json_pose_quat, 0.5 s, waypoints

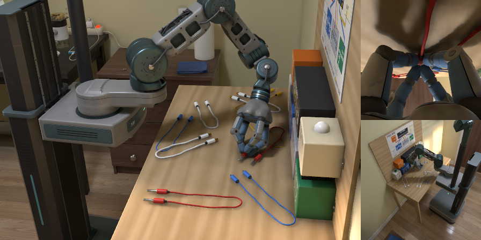R 534 -5 805, -16 -66 -73, 57 -67 48, 5, tips 0 -17 153, 16 0 154, 0 8 150, -9 0 150. Base. Camera 676 -1212 1551, -24 85 -47, 97 25 -5
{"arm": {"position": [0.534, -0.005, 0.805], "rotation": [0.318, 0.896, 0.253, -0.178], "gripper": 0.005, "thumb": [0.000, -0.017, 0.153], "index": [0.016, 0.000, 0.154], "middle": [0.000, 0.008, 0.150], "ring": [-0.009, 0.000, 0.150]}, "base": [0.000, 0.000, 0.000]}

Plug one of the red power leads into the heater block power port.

{"arm": {"position": [0.536, -0.005, 0.832], "rotation": [0.278, 0.871, 0.391, -0.105], "gripper": 0.000, "thumb": [0.000, -0.008, 0.149], "index": [-0.002, 0.000, 0.143], "middle": [0.000, -0.001, 0.145], "ring": [0.000, 0.000, 0.145]}, "base": [0.000, 0.000, 0.001]}
